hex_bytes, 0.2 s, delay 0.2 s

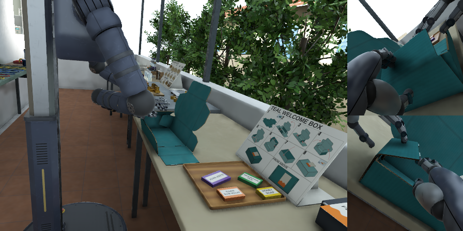R -140 380 1062, 36 92 15, 86 -39 34, 42, tips 12 92 96, 26 141 100, 10 156 99, -17 144 99, -40 123 85. L -62 373 1209, 37 77 -52, -41 64 65, 65, tips 17 -41 119, 12 -121 113, -2 -120 123, -15 -122 115, -32 -112 97. Base. Camera 1234, 3 28 96, 99 -11 0

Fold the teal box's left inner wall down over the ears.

80080A8007EB7FD812901800800800800800800800800800800800800800800800800800800800800800574800800800800800800800800800800800800800800800800800800
